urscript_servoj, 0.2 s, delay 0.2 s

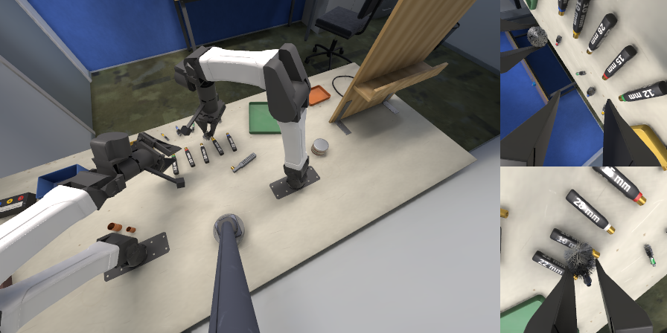R joints 34 18 85 72 90 76, 339 -65 113, 7 4 -100, 67 74 7, 27. L joints 37 -30 147 7 88 63, 291 70 121, 64 -52 -57, -12 66 -74, 54. Camera -102 -28 626, 42 -20 -88, -43 -90 0
servoj([0.5877, 0.3142, 1.4907, 1.2578, 1.5788, 1.3277]) # right
rq_move(162) # right
servoj([0.6476, -0.5218, 2.5669, 0.1296, 1.5415, 1.0946]) # left
rq_move(71) # left

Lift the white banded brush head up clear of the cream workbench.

servoj([0.5887, 0.2982, 1.5115, 1.2481, 1.5734, 1.3644]) # right
rq_move(178) # right
servoj([1.0005, -0.4354, 2.7380, -0.3223, 1.9250, 1.3676]) # left
